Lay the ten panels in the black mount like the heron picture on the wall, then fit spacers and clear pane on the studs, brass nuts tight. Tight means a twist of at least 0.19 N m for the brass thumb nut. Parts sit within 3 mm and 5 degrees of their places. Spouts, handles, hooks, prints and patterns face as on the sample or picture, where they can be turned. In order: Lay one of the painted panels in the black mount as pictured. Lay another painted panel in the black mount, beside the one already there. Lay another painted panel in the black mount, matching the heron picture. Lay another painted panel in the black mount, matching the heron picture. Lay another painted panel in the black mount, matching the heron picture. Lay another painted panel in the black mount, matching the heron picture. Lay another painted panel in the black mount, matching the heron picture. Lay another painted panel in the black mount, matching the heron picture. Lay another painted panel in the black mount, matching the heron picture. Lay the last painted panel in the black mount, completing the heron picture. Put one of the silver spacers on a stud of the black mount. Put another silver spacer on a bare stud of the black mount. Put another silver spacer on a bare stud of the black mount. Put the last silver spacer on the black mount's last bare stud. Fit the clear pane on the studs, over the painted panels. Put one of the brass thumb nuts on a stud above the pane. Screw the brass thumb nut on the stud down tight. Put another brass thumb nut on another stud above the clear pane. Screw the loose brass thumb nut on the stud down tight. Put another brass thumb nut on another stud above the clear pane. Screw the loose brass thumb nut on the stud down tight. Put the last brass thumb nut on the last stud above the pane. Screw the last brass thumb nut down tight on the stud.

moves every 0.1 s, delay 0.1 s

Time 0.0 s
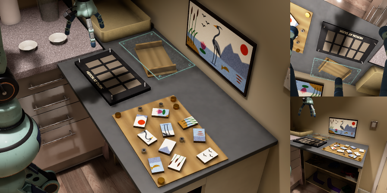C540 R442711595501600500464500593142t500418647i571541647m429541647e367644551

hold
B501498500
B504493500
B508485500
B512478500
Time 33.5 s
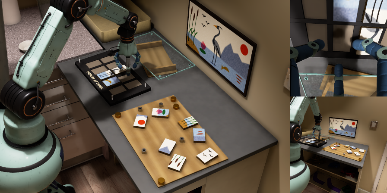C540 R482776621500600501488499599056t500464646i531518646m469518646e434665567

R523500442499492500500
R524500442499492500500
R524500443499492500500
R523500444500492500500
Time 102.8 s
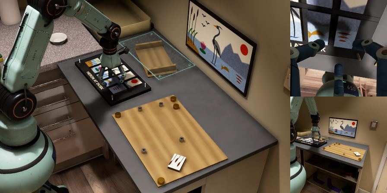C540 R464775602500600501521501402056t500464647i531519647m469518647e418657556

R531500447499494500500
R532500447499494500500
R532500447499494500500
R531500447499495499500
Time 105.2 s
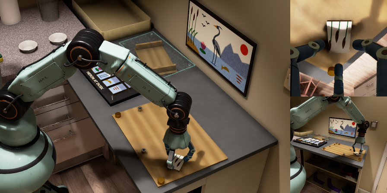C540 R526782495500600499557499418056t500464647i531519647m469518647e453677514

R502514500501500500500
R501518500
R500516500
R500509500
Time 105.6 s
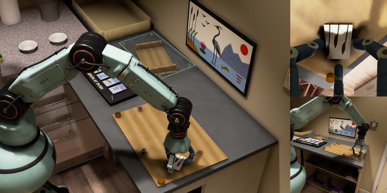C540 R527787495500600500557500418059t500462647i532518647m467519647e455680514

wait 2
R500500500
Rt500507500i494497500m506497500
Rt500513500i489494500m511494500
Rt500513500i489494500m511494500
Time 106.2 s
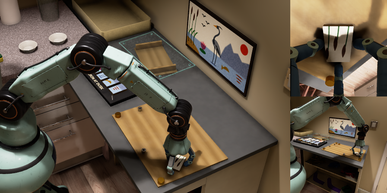C540 R527789495500600500557500418057t500463647i532518647m468519647e456681513

Rt500502499i497497499m501499499
Rt500504497i493493496m502498497
Ri492492495m503498497
Rt500506497i493492496m504498498
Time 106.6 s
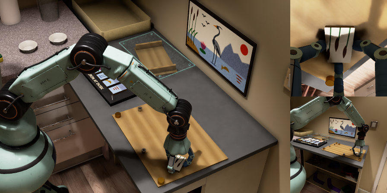C540 R527789495501600500557500418047t500467647i528518647m475514646e456681513

Rt500507498m504499499
hold
Ri493492497
hold
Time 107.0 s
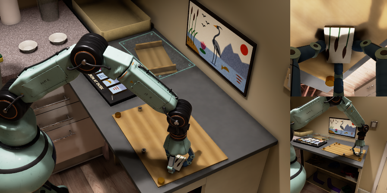C540 R527789495500600500557500418047t500467646i528517646m476514645e456681513

hold
hold
Ri494491497m503500499
hold
hold
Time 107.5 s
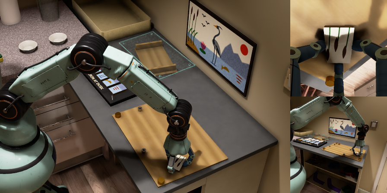C540 R527789495500600500557500418047t500467647i529517646m476515645e456681513

R500492500
R499482502500499501500m501499500
R495470513500495501500
R490465527500489501500
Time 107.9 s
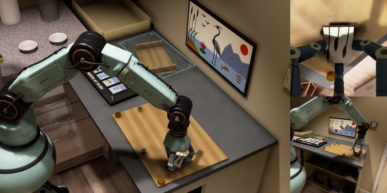C540 R527784496500600500559500419047t500467647i529517646m476515645e454679514

R483477542500482501500
R478491553500477501500
R476499558501475501500
R476500558501475501500
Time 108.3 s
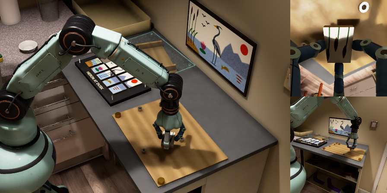C540 R517775519499600500582501443047t500467647i529517646m476515645e445668525

R476500558501475501500
R476500558501475501500
R476500558501475501500
R476500558501475502500
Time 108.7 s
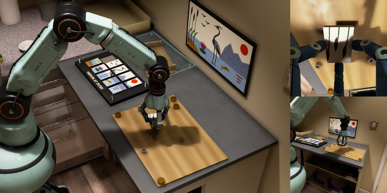C540 R507776544498600499598502478047t500467647i529517646m476515645e438663536

R476499558501476502500
R476500558501475501500
R476500558501475501500
R476500558501475502500
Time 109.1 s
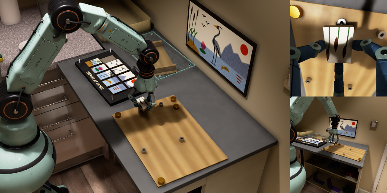C540 R497776567497600499599503511047t500467647i529517646m476515645e434662543

R477500558500475502500
R476500559500475501500m500499500
R476500559501475501500
R476500558501475501500
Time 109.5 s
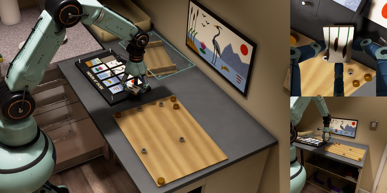C540 R486775596496600496586505551047t500467647i529517646m476514645e431663556

R476500558500475501500
R476500559500475501500
R476501559500475501500
R476501559500475501500
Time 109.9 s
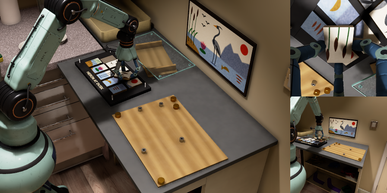C540 R475775621497600494560507580047t500467647i529516646m475514645e428669569

R476500558500475501500
R476500558500476501500
R476501559500475501500
R477502558500475501500
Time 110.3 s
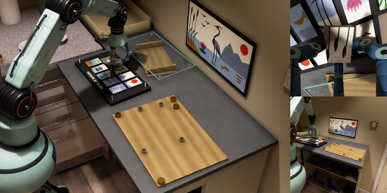C540 R464775647498600491526509596047t500467647i529516646m475514645e425679584

R478505554500477500500
R480510548500480500500
R486515531501487500500
R494517514501494500500
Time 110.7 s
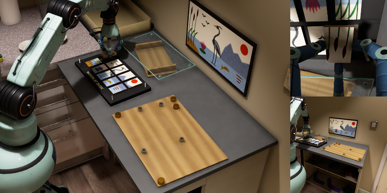C540 R456780667500600490497510599047t500467647i529516646m475514645e422692597

R499510503
hold
hold
hold
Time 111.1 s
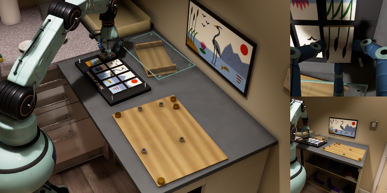C540 R456782668500600491496509599047t500467647i529516646m475514645e422693598

R502505501500501501500
R503510502500502502500
R502510501
R501507500
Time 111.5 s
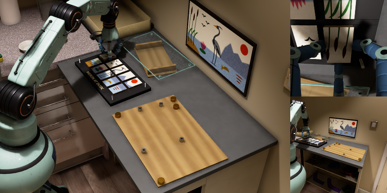C540 R457785668499600491497509600047t500467647i529516646m475514645e423696599

R500504500
R500502501
R501500502
R501500502
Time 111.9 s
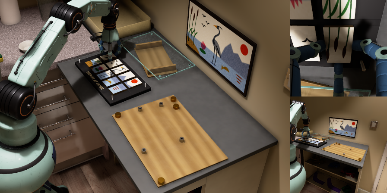C540 R457786669499600491497509600047t500467647i529516646m475514645e423697599

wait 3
Rt500506498i495494498m501500500
Rt500502499i498498499m501500500
Rt500499500i501501500m499501500
Rt500497500i503501500m497501500
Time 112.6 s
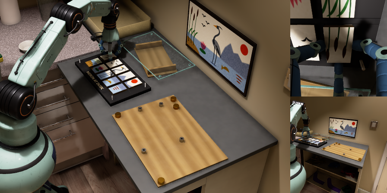C540 R457786669499600491497509600049t500466647i530517646m475515646e423697600

Ri502501500
Rm498501500
R500499500
R500492499502500500500
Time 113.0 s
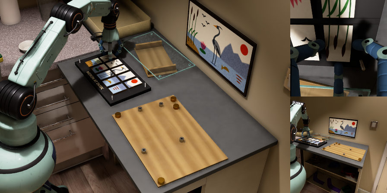C540 R457786669499600491497509600053t500464647i531518646m473516646e423697600

R502484496504500499500i499499500m498501500
R507476483506499499500m497502501
R512474468507499499500i499500500m497502501
R517482454504499499500i500501500
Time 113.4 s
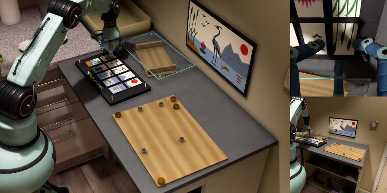C540 R459779664500600498496502600054t500464647i531517646m471517646e423689595

R520494446501498500500
R522499444i501500500
R523499443500498500500m499500500
R522500443499498500500
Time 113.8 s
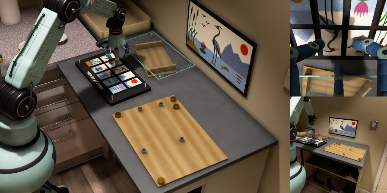C540 R468776641500600501494499600055t500464647i531518646m470518646e425673579

R522500443499498500500
R522500443499498500500
R522499443499498500500
R522500443499498500500
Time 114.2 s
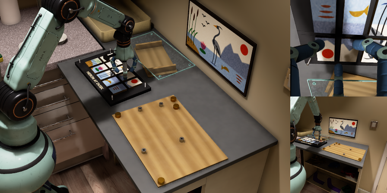C540 R477776616500600501491499600056t500464647i531518646m469518646e427665565

R522500443500498500500
R523500443500498500500
R522500444499498500500
R520504447
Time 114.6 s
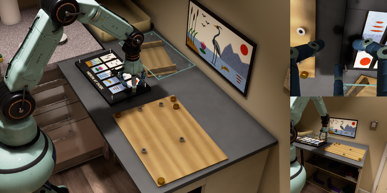C540 R488776588500600501487499599056t500464647i531518646m469518646e429661551

R518508453499499500500
R512512470
R505514487
R501510497
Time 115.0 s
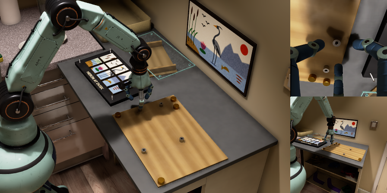C540 R494780573500600501486499599056t500464647i531518646m469518646e433662547

R500503500
R500500500
hold
Rt500506500i495498500m505497500
R500501501t500512500i490495500m510494500
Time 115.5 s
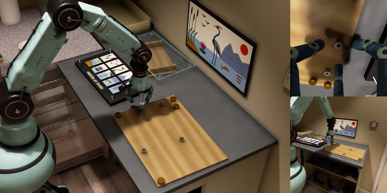C540 R494781573500600500486500599054t500465647i531517646m470517646e434662547

R500502500500499500500t500512500i490495500m510494500
R500502500t500510500i490494500m509495500
R500503500t500503499i497498499m504498499
R500504500t500503500i497498500m503498500
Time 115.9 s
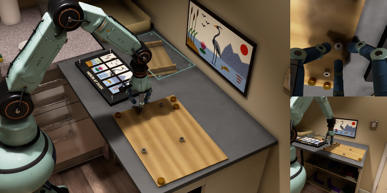C540 R494782573500600500486500599029t500478646i520512646m480511646e434663547

R500504500t500503499i498498499m503498499
R499506500t500506498i493496497m507496497
R499510500t500501500i499499500m502499500
R500513500t500502499i496498499m504498498
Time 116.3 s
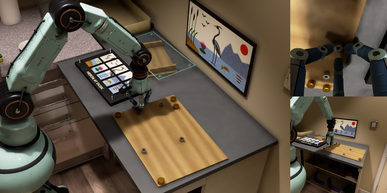C540 R494785573500600500486500599019t500482645i516509644m485508645e435664548

R500513500t500499501i502501501m499501501
R500508500t500498501i502501501m497502501
Ri502501502
hold
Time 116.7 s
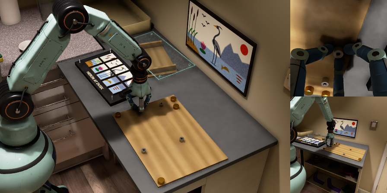C540 R494789573500600500486500599024t500480646i517510646m483510646e437665549

Rm499501501
Rt500504500i496498500m503498501
Ri495497500
Rt500504500i495497500m504498500
Rt500504501i495497500m505497500
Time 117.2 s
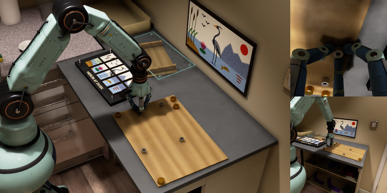C540 R494789573500600500486500599018t500483646i514508647m485509647e437665549

Rt500504501i495497500m505497500
Rt500501500i497499499m502499499
Rt500504497i493496496m506497496
Rt500507495i489494493m510494493
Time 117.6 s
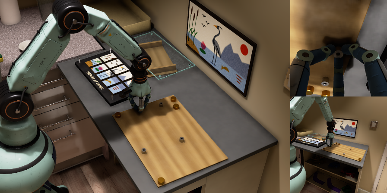C540 R494789573500600500486500599015t500484648i512507648m486508648e437665549

Rt500509495i489493493m512494493
Rt500508496m511494494
Ri490494494
Rm510494495
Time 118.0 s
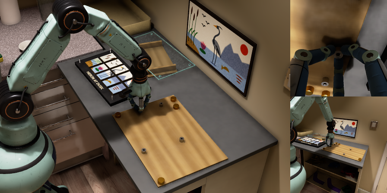C540 R494789573500600500486500599013t500485646i512506647m487507646e437665549

hold
R500499500
R500492500
R499483501500499500500
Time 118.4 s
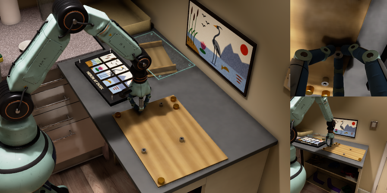C540 R494787573500600500486500599013t500485646i512506646m487507646e436665548

R493473509500494500500
R485467519500488500500
R473476531499480500500
R464490540499473500500
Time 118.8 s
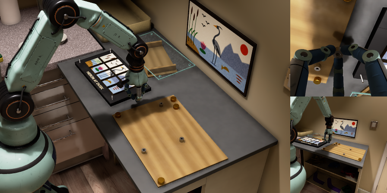C540 R489776579501600500473500596013t500485646i512506646m487507646e430660548

R460498545500470501500
R461500545501470501500
R461501545501470501500
R460501545501470500500
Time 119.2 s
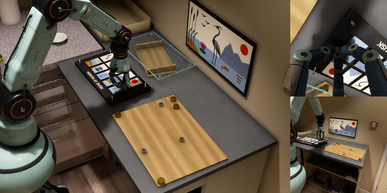C540 R470775601500600500430501571013t500485646i512506646m487507646e421658555

R460500546500470500500
R461500545500471501500
R461500545501471501500
R461500545501470501500
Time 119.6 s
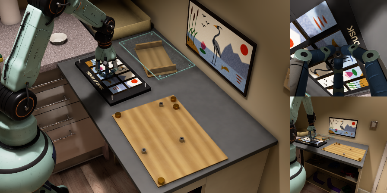C540 R452775621501600500406501533013t500485646i512506646m487507646e416659564

R460501545501470501500
R461500546501471501500
R461500546501470501500
R462501544501470500500
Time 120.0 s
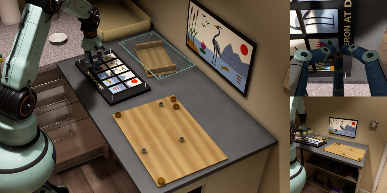C540 R435775641500600500401500488013t500485646i512506646m487507646e411663575

R463501542500472500500
R467502538500475501500
R476506528501482501500
R487508516501490501500
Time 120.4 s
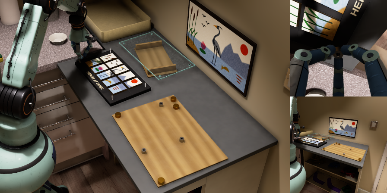C540 R422776656500600499411500455013t500485646i512506646m487507646e407668583

R495505506501496500500
hold
hold
hold
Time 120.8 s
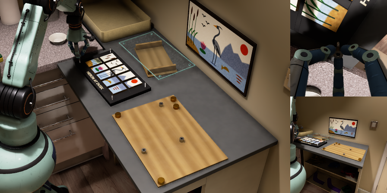C540 R419778659500600500414500450013t500485646i512506646m487507646e405670586

hold
hold
R500502500
R500505500500500501500
R500506500
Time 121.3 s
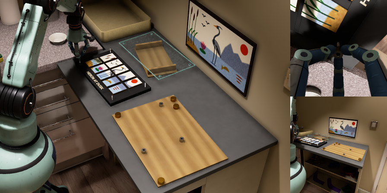C540 R419779659500600500414500450013t500485646i512506646m487507646e405670587

R500505500
R500505500
R500505500
R500505500
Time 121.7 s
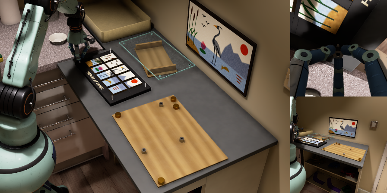C540 R419781659499600500414500450013t500485646i512506646m487507646e406671588

R500506500
R500506500
R500505500
R500505500
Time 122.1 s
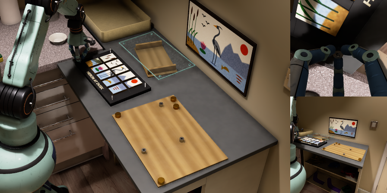C540 R420783659499600500414500450013t500485646i512506646m487507646e406672588

R500506500
R500506500
R500505500
hold
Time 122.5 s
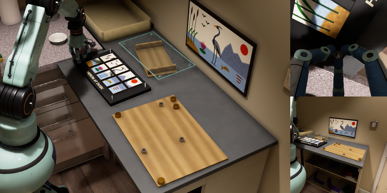C540 R420786659499600500414500450013t500485646i512506646m487507646e406673589

R500501500
hold
hold
Rt500505497i494497497m506496497
Rt500501500i499499500m501499500
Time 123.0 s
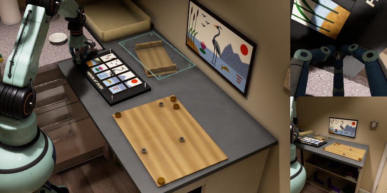C540 R420786659500600500414500450013t500485646i511506646m487507646e406673590

Rt500498500i501501500m499501500
Rt500496500i503502500m497502500
Rt500496500i503502500m497502500
Rm497502500
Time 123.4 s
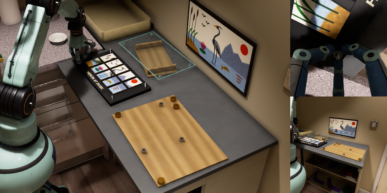C540 R420786659500600500414500450017t500483646i513507647m485508647e406673590

Ri503502500
Ri503502500
R500497500
R500490499500501500500
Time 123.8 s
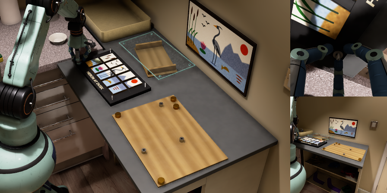C540 R420786659499600500414500450023t500480646i516509647m482510647e406673590

R503481494500505499500
R510474481499515499500
R518476467499526500500
R525486455500535500500
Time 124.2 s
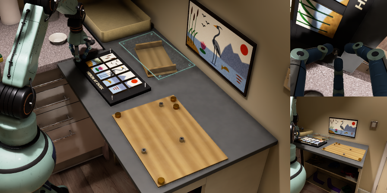C540 R422778653500600500407500464025t500480646i518510647m482510647e407666581

R528496449500540500500
R528499447499542500500
R528500448499542500500
R528500448499542500500
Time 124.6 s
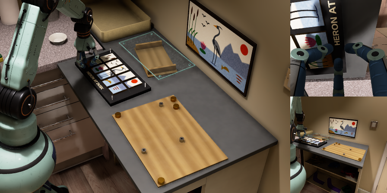C540 R433775634500600500401500516025t500480646i518510647m482510647e410660570

R528500447499542500500
R528500447499542499500
R528500448499542499500
R529499448499542500500
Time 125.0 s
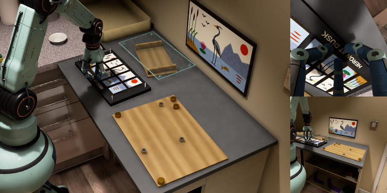C540 R445776611500600501430499571025t500480646i518510647m482510647e412654557

R529499448499541500500
R529500447499542500500
R528500448499542500500
R528500448498541499500
